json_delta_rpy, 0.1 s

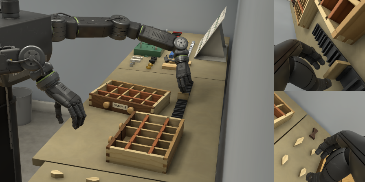R 522 -253 218, 0 0 -100, 96 27 0, 39, tips 13 14 104, 18 65 106, 3 65 105, -10 65 103, -23 67 91. L 544 530 64, 33 10 -94, -28 96 0, 28, tips 13 -19 105, 20 -59 105, 5 -59 106, -8 -34 56, -18 -33 50. Base. Camera 1162 -1037 720, -45 81 -38, 87 50 4

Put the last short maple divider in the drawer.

{"left": {"position": {"x": 0.5, "y": -0.5, "z": -12.2}, "rotation": {"roll": -0.1, "pitch": 0.1, "yaw": -0.5}, "grip": 0.25, "thumb": {"thumb_x": -0.1, "thumb_y": -7.6, "thumb_z": 0.0}, "index": {"index_x": 0.0, "index_y": 5.0, "index_z": 0.0}, "middle": {"middle_x": 0.0, "middle_y": 6.0, "middle_z": -0.1}}}
